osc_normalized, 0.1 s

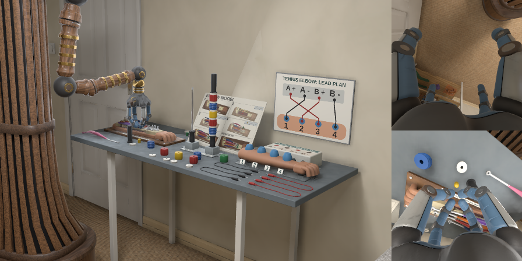R 365 -416 101, 0 0 -100, 60 80 0, 19, tips 0 -20 177, 18 0 176, 0 19 176, -19 0 176. L 463 520 199, 9 -7 -99, -64 -77 -1, 195, tips 0 110 179, 110 0 179, 0 -110 179, -110 0 179. Base. Camera -1962 -1677 706, 90 36 -23, 37 -93 1

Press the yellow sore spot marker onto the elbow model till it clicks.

[-0.002, 0.000, -0.091, 0.000, 0.000, 0.000, 0.72, 0.000, 0.000, 0.000, 0.000, 0.000, 0.000, 0.000, -0.007, 0.002, 0.000, 0.000, 0.000, 0.000, 0.000, 0.000, 0.000, 0.000, 0.000, -1.00, 0.000, 0.000, 0.000, 0.000, 0.000, 0.000, 0.000, 0.000, 0.000, 0.000, 0.000, 0.000, 0.000, 0.000, 0.000]
